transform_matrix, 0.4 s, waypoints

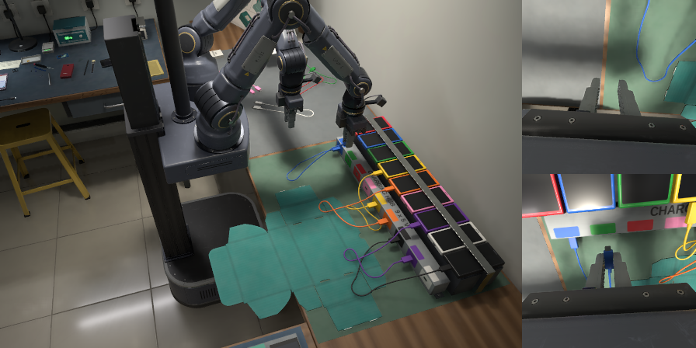R 453 -278 124, 1 0 -100, 0 -100 0, 12. L 302 -143 142, 0 0 -100, 0 -100 0, 26. Base. Camera -86 -1170 998, 19 68 -71, 96 -28 -2
right matrix: 1.000 0.002 0.012 0.453 0.002 -1.000 -0.003 -0.278 0.012 0.003 -1.000 0.124; gripper: 0.012
left matrix: 1.000 0.005 0.004 0.302 0.005 -1.000 0.001 -0.143 0.004 -0.001 -1.000 0.142; gripper: 0.026
base: 0.000 0.000 0.000

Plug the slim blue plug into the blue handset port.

right matrix: 1.000 0.001 0.029 0.485 0.001 -1.000 0.003 -0.260 0.029 -0.003 -1.000 0.095; gripper: 0.000
left matrix: 1.000 0.006 0.000 0.302 0.006 -1.000 0.003 -0.142 0.000 -0.002 -1.000 0.141
